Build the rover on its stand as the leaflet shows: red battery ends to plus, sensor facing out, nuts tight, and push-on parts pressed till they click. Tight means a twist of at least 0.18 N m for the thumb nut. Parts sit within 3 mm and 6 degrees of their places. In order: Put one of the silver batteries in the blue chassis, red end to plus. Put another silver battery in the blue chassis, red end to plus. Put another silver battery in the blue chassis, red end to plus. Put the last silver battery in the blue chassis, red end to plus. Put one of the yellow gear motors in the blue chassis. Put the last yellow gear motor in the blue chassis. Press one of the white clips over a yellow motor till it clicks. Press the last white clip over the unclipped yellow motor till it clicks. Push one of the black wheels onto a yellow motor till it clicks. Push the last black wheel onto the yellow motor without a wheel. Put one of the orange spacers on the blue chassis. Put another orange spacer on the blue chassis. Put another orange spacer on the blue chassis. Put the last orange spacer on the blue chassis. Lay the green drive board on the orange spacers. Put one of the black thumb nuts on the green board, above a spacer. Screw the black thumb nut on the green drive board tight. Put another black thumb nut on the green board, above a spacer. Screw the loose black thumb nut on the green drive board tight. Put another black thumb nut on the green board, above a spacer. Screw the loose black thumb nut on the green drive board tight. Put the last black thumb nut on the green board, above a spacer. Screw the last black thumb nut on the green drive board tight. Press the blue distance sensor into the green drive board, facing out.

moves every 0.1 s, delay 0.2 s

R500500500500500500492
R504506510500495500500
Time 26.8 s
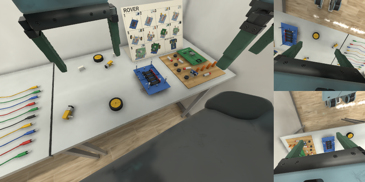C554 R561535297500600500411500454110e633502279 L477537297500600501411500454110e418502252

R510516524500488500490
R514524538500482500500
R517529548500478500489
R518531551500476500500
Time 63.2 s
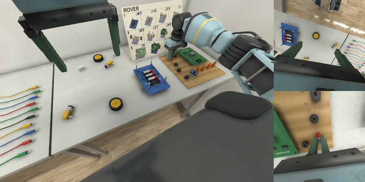C554 R559603393499600500410499456012e591550323 L477537297500600500411500454110e418502252

R474485453499463500500e523493491
R471486449499461500500
R471487447499460500500
R471486447499460500500
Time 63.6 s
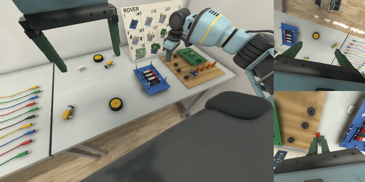C554 R548596376499600501442500419012e601547320 L477537297500600501411500454110e418502252

R471486447499460500500
R471487450499460500500
R473489452499460500500e493494504
R477495460499467500500e493496504
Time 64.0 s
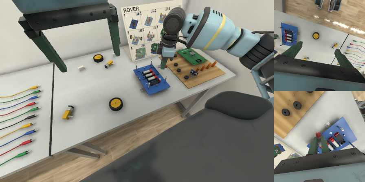C554 R536590353500600501498501400012e605546318 L477537297500600500411500454110e418502252

R483502471500479500500
R490508482500490500500
R496512493
R499512498499499500500
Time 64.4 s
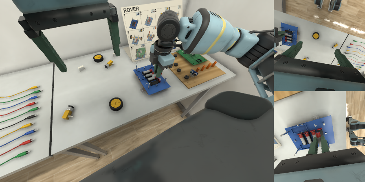C554 R528589338500600501539501408012e602545319 L477537297500600501411500454110e418502252

R500509500
R500505500
R500503500
R500502500
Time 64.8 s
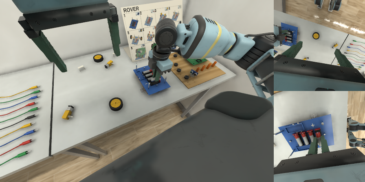C554 R527593337500600500540500408012e602547319 L477537297500600501411500454110e418502252

hold
hold
hold
R500502501
R500505501
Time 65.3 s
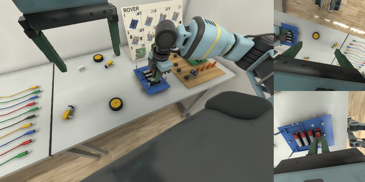C554 R527594337500600500540500408012e602548319 L477537297500600501411500454110e418502252

R500506500
R500505500
R500504500
R500504500
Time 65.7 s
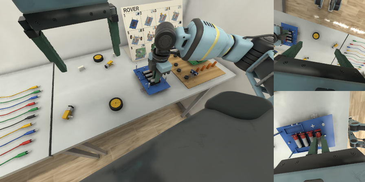C554 R527596337500600500540500408012e602548319 L477537297500600501411500454110e418502252

R500504500
R500504500
R500505500
R500507500
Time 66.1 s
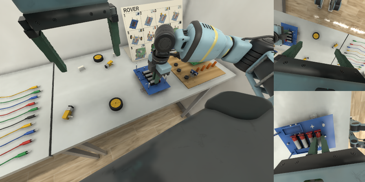C554 R527598337500600500540500408012e602549319 L477537297500600501411500454110e418502252

R500507500
R501507500
R501506500
hold
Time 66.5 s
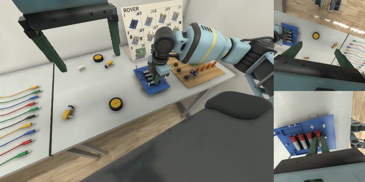C554 R527599337500600501540501408012e602550319 L477537297500600501411500454110e418502252

hold
L499501501
L495503502500502500500
L489507503500505499500
L481512505500507498500e483520500
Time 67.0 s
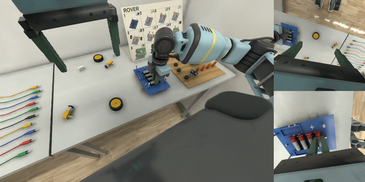C554 R527600337500600501540501408012e602550319 L477537297500600501411500454110e418502252

L473518506501509498500e477528499
L465524506501512498500e472533495
L460529505501513498500e470538492
L456533503501513498500e469543489
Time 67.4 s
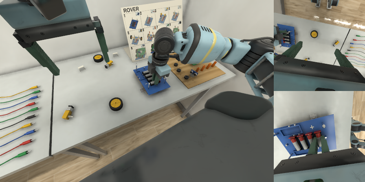C554 R527600337500600501540501408012e602550319 L467543299502600501406503465110e411510252

L453537500501514499500e470543484
L452540496501513501500e473544482
L454540493500512502500e476543479
L457538491500511502500e479538477
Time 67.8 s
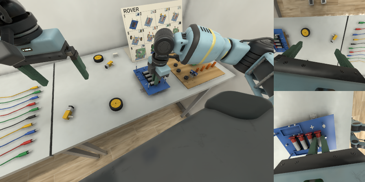C554 R527600337500600501540501408012e602551319 L447559300505600502401505486110e398528246

L462533489500509502500e483531477
L469529488499507503500e486526478
L476522490499506503500e491519484
L484514493499504502500e495512490
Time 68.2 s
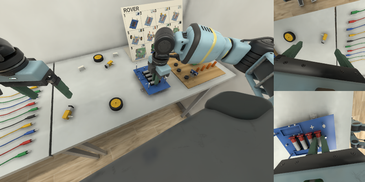C554 R527599337500600501540501408012e602550319 L429574295502600501400502501110e388545236

L492507496
hold
hold
L501500501
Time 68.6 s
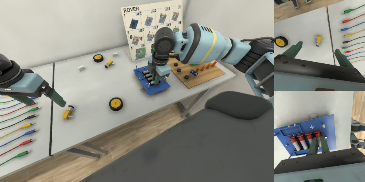C554 R527600337500600501540501408012e602550319 L423579292500600500400500506110e385550231

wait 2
R500502500
R500500500500500499510
R500500500500500499506
R501500498
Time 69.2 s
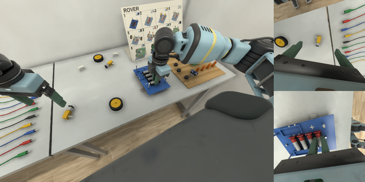C554 R527599337500600500540501408012e602550319 L424579292500600500400500506110e385550231

hold
R501498499 L500501500500500500475
R501491499 L500508500e498499497
R501483499 L500516500500500500460e497496496
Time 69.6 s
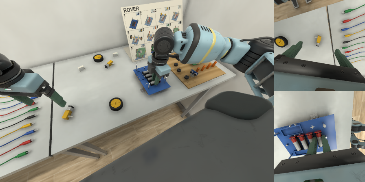C554 R527599337500600501540501408018e602550319 L424579292500600500400500506110e385550231

R500481499 L500519500500501500471e496495495
R499483500 L500519500500501500460e496496495
R500490500 L500519500e498501496
R500496501 L501519500
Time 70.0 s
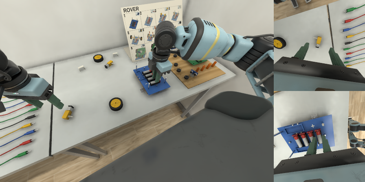C554 R527594337500600501540500408018e602548319 L424585292500600500400500507062e384549229

L501517500
L500514500
L500510500
L500507500
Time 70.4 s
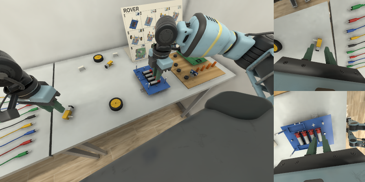C554 R527591337500600500540500408018e601547320 L424593292500600500400500507036e384551228

L500505500
hold
L500501500
hold
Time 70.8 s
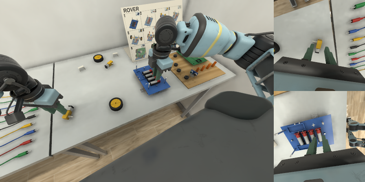C554 R527591337501600500540500408018e601547320 L424597292500600500400500507036e384553228

hold
L500510498500499500500
L500519497499499501500
L499519497499499501500
L500514499
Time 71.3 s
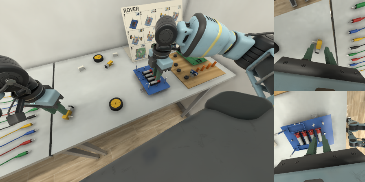C554 R527591337500600500540500408018e601547320 L424599292500600500400500506036e384554227

L500510500
L500507501
L500505500
L500503500
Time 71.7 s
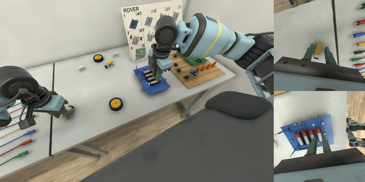C554 R527591337501600500540500408018e601547320 L424605291499600499400499506036e384557227

hold
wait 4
L500501500
L501502500500501500464
hold
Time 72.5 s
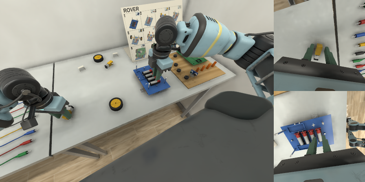C554 R527591337501600500540500408018e601547320 L423607291499600499400499506036e384557227

hold
hold
R501498500 L499498499
R507488498500501500500 L498488496
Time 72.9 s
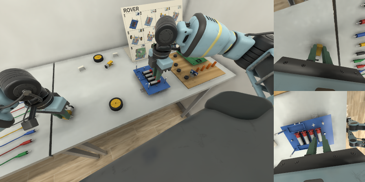C554 R527591337501600500540500408018e601547320 L424607291499600499400499507019e384558227

R515478497500504500500 L497477492500497500500
R533477493500510500500 L493473480500483500500
R550480490500516501500 L488475467500467500500
R558483487500519501500 L484477456500458500500
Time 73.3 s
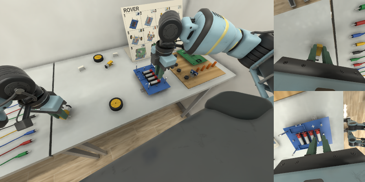C554 R530586336500600500538500407018e604545318 L423602290499600499400499505019e383555225

R559484487499519500500 L483478453500458500500
R559485488499518499500 L485483460500465500500
R557486489500517500500 L489488471499474500500
R548488490500514500500 L494493485499486500500
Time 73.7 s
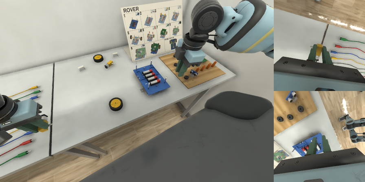C554 R554578331499600501512501401018e625540304 L417592273499600500413499451019e376552210

R535491492499511500500
R519496497 L500500500500499500500
R506499500 L500501501
R500500500500500499500
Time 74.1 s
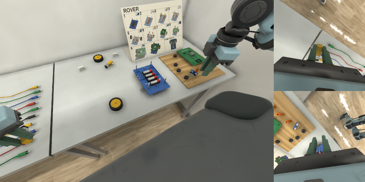C554 R575573327499600501491501400018e639536286 L414588265499600499427499431019e373550202

hold
hold
hold
B503499494
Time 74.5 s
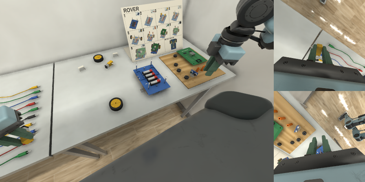C554 R576573326500600500489500401018e639536285 L414589265499600499428499431019e374550202

B507498482
B512497469
L500500501 B517496458
Le500496501 B522495448
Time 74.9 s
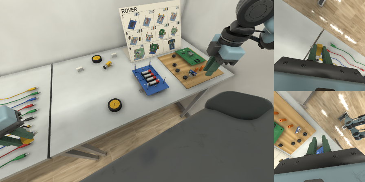C554 R576573326500600500489500401018e639536286 L414589265499600500428499431019e373550202

R500500501 B525493439
B527492432
B529491427
B531491425
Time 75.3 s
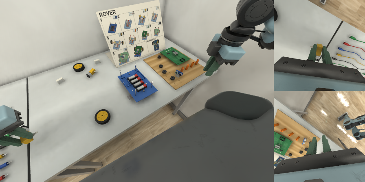C554 R576573326500600500489500401018e639536285 L414588265499600500428499431019e374549202

B531491425
B529492426
B528492430
B526493436
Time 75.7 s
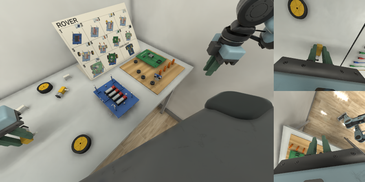C554 R576573326500600500489500401018e639536285 L414588265500600499428499431019e374549202

B523494444
B519495453
B514496464
B509497476
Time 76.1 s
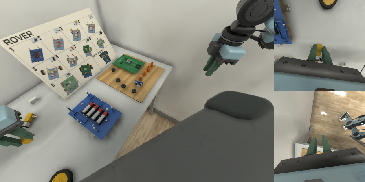C554 R576573326500600500489500401018e639535285 L414588265499600499428499431019e373549201

B504499488
hold
hold
hold
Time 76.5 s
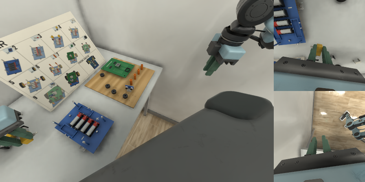C554 R576573326500600500489500401018e639535285 L414588265499600499428499431019e373549201

hold
hold
R500498500 L500497500
R500492500e500492499 L500492500e502500501
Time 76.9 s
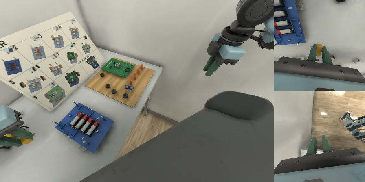C554 R576573326500600500489500401018e639536285 L414588265499600500428499431019e373549202

R500485500e501484499 L500485500e503497500
R500480500e501478498 L500480500e503490500
R500476500501500500500e500478499 L499476500e503485500
R500472500e500478500 L500471501501500501500e503482501
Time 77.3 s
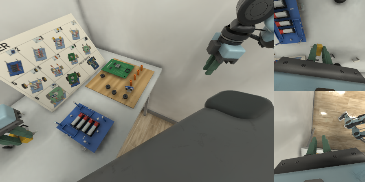C554 R576572327500600500489500401018e639536286 L414588266500600500428500431019e374551203

R500471500e499479501 L500471500e503481501
R500476500e499480501 L500475500e503480500
R500476500e500480500 L500477500e503480499
R500477500e500479500 L500477500e503480499
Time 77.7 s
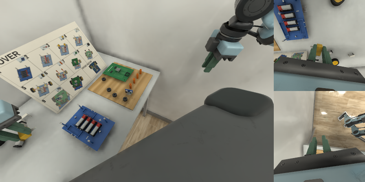C554 R575571330500600501489501401018e637536289 L412586268499600501428499431019e374554206

R500477500e500479500 L500477500e503479498
R500477500e500480500 L500477500e503478498
R500479500e500481499 L500479500e503479497
R500481500e500482499 L500480500e503480497
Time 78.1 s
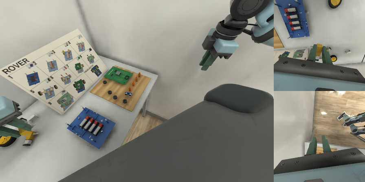C554 R573571333500600501489501401018e635538292 L411586271499600500428499431019e374556208

R500481500e500483499 L500481500e504480497
R500481500e499485500 L500482500e505481496
R500485500e499485499 L501485500e506480495
R500492500e499488499 L501491500500500499500e505484495
